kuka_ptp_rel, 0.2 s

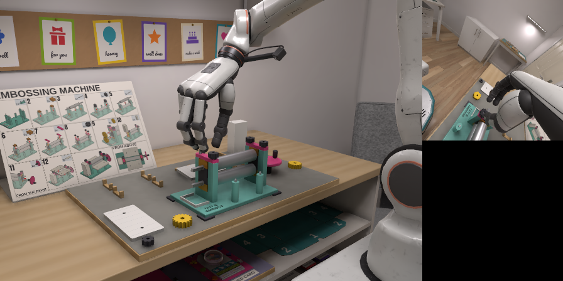R joints 4 5 107 12 93 -138, 496 107 179, 0 3 -100, -7 100 3, 28, tips 21 43 177, 33 91 178, 9 93 178, -14 57 94, -30 55 85. Torso joints 476. Base. Camera -160 634 415, 75 -61 -27, -63 -78 2

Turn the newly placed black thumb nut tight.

PTP_REL {A1 1.43, A2 -0.02, A3 1.10, A4 -0.18, A5 -0.01, A6 -1.75}
GRIP(26.6)
SET_thumb({thumb_x 0.6, thumb_y 1.0, thumb_z 0.0})
